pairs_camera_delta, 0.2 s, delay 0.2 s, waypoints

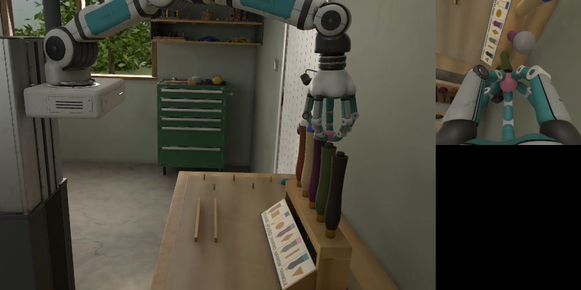R 262 -27 881, 6 96 29, 85 10 -51, 28, tips 0 -22 145, 21 -7 145, 13 18 145, -13 18 145, -21 -7 145. Base. Camera 1418, 3 -96 -27

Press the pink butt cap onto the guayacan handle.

position x=+0 y=+10 z=+2 rotation rx=-0.4 ry=-0.3 rz=+0.4 grip=-15 thumb thumb_x=+0 thumb_y=+17 thumb_z=-10 index index_x=-25 index_y=+8 index_z=-16 middle middle_x=-17 middle_y=-21 middle_z=-17 ring ring_x=+17 ring_y=-21 ring_z=-17 little little_x=+25 little_y=+8 little_z=-16 | base forward=+0 left=+0 turn_left=+0.0
